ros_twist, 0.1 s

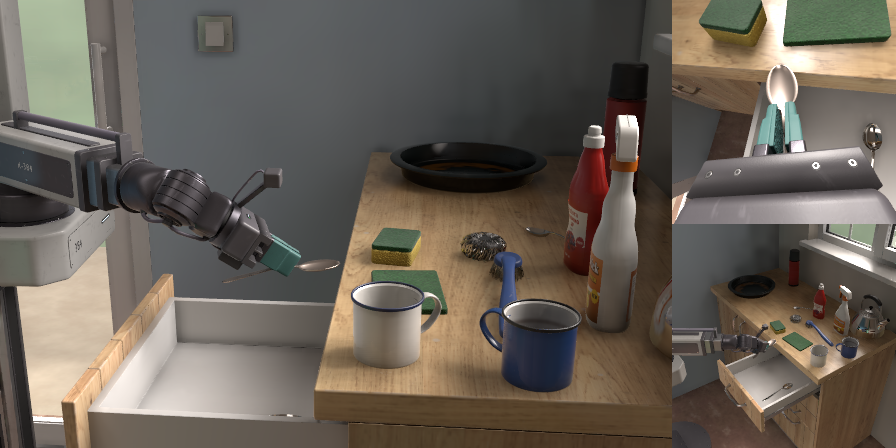R 537 -234 940, 79 19 -58, 23 -97 -1, 7. Base. Camera 662 -1426 1382, -4 95 -31, 100 4 0

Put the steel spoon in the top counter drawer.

twist: {linear: {x: -0.112, y: -0.243, z: -0.028}, angular: {x: 0.04, y: 0.17, z: -0.68}}
gripper: {position: 0.000}
cmd_vel: {linear: {x: 0.000, y: 0.000}, angular: {z: 0.00}}
